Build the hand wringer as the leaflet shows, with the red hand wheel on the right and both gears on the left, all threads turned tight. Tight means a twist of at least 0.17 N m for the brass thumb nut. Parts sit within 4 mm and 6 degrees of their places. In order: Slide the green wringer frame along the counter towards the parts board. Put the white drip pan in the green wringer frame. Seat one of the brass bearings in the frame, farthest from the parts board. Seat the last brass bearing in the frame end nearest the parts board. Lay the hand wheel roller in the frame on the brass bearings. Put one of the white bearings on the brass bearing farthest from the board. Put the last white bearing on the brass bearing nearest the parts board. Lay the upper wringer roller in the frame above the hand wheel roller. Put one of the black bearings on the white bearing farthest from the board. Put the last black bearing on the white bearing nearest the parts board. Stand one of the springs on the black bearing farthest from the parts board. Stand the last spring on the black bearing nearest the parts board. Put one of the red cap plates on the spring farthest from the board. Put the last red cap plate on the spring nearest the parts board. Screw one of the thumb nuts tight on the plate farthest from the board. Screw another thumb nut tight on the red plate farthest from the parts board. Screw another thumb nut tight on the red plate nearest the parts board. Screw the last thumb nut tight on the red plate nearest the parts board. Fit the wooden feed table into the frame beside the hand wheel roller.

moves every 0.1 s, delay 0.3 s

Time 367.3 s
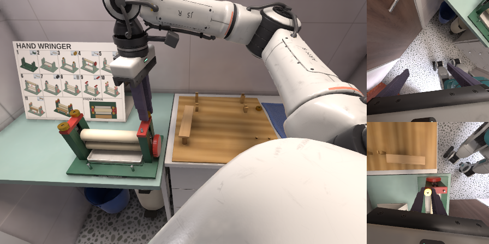C542 R473576341500600500479500402022e546524348 L403542221500600500567500574128e415488147 E452542

R500502499500559500500
R500502500500559500500e501495499
R500502500500558500500
R499502500500558500500
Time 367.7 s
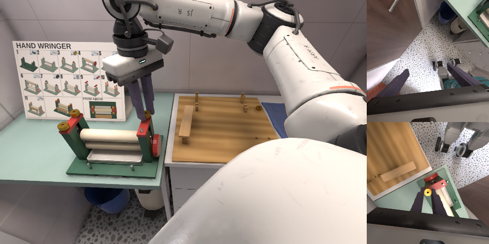C542 R473575341500600500430500428022e546522347 L403542221500600500567500574128e415488148 E452542

R499502500500559500500e500496499
R499502500500559500500
R499502500500559500500
R499502500500559500500e501493498
